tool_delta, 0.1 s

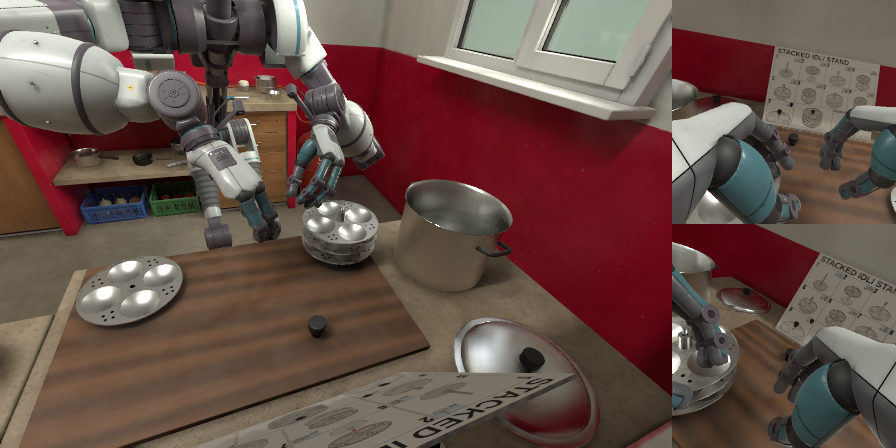R -124 360 486, 22 97 7, 60 -8 -79, 30, tips 22 33 154, 34 83 155, 9 83 155. L -49 334 573, -46 74 -49, -64 10 76, 30, tips 22 -33 153, 33 -83 154, 9 -84 155. Base. Camera 480, 5 58 81, 100 -8 0

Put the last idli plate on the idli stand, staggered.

R443484497497510503499t500500500i500500500m500500500 L530504534494501508500t500501500i500501500m500500500 B500500500
